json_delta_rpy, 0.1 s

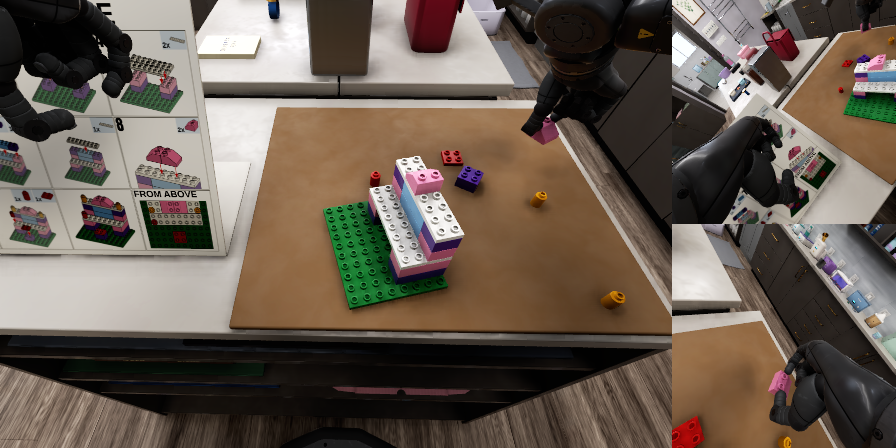R 591 -296 81, 1 0 -100, 55 -83 0, 15, tips 17 25 107, 17 67 108, 6 43 63, -10 41 57, -22 41 52. L 408 222 222, 0 0 -100, -94 34 0, 21, tips 16 -22 107, 17 -72 108, 7 -44 74, -10 -41 66, -21 -39 59. Base. Head 2 42. Camera 168 3 388, 60 2 -80, 3 -100 -1

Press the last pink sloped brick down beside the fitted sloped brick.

{"right": {"position": {"x": -14.3, "y": 15.4, "z": 13.2}, "rotation": {"roll": 0.0, "pitch": 0.1, "yaw": -1.5}, "grip": 0.01}}
